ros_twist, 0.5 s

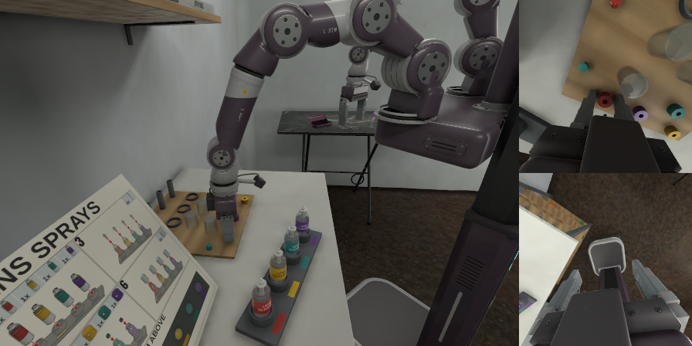R 349 -28 1019, 0 0 -100, 0 -100 0, 94. L 271 567 843, 1 1 -100, 87 -49 0, 37. Base. Camera -230 824 1284, 73 -53 -44, -60 -80 -3

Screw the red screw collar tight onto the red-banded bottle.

right_twist: {linear: {x: 0.000, y: 0.000, z: 0.000}, angular: {x: 0.00, y: 0.00, z: 0.00}}
right_gripper: {position: 0.094}
left_twist: {linear: {x: 0.000, y: 0.000, z: -0.001}, angular: {x: 0.00, y: 0.00, z: 0.00}}
left_gripper: {position: 0.018}
cmd_vel: {linear: {x: 0.000, y: 0.000}, angular: {z: 0.000}}
